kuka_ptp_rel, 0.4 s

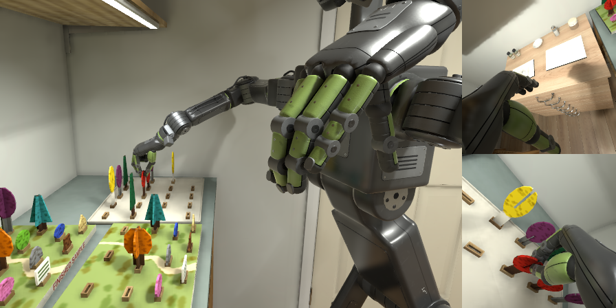R joints 91 95 -112 107 37 -44 56, 417 -556 935, 6 -23 -97, 94 -32 13, 0, tips 15 40 124, 24 52 126, 8 54 125, -10 40 64, -21 39 58. L joints 107 88 -68 126 -89 92 -143, 358 359 1204, 0 0 -100, -100 0 0, 96, tips 15 12 123, 21 -106 124, 4 -106 125, -13 -107 122, -28 -104 102. Torso joints 468. Base. Camera 553 587 1282, -36 -90 -24, -93 37 2

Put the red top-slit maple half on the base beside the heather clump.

R: PTP_REL {A1 3.19, A2 1.69, A3 8.54, A4 5.38, A5 8.37, A6 -10.35, A7 -7.80}
R: SET_thumb({thumb_x 1.0, thumb_y 4.8, thumb_z -4.7})
R: SET_index({index_x -1.1, index_y -2.3, index_z -1.6})
R: SET_middle({middle_x -0.3, middle_y -2.3, middle_z -1.7})
R: SET_ring({ring_x 0.1, ring_y -0.2, ring_z -4.3})
R: SET_little({little_x 0.1, little_y 1.2, little_z -2.7})
